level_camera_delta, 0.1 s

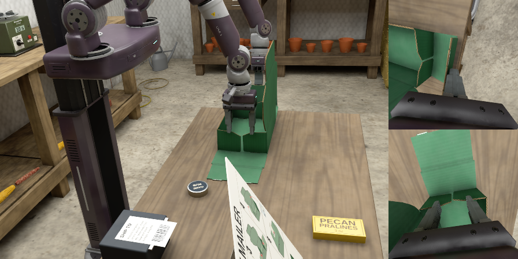R 99 555 1090, 0 100 -1, -95 0 30, 60. L 201 558 1418, -8 96 -26, 28 27 92, 0. Base. Camera 640, -4 45 89, 100 8 0

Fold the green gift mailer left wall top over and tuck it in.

R499510500500500500499 L491479471516500496500 B500500500
